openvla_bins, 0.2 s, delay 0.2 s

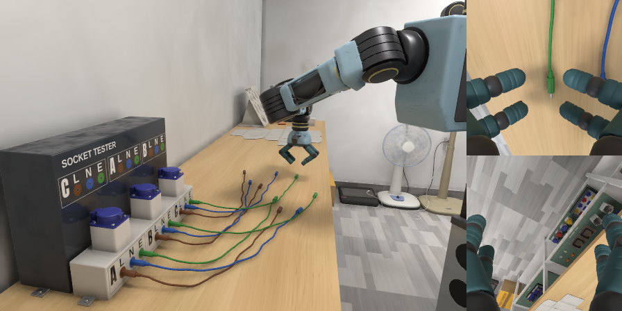R 700 -236 1125, 0 97 26, -96 7 -27, 112, tips 19 -66 131, 19 66 131, -19 66 131, -19 -66 131. L 239 37 1247, -1 97 24, -92 -10 38, 30, tips 19 23 109, 19 -23 109, -19 -24 109, -19 23 109. Base. Camera 416, 0 -97 -26

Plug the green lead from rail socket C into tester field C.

128 128 128 128 128 128 255 128 128 128 128 128 128 128 128 128 128 128 128 127 142 136 128 122 126 46 128 126 128 128 130 128 128 130 128 128 126 128 128 128 128
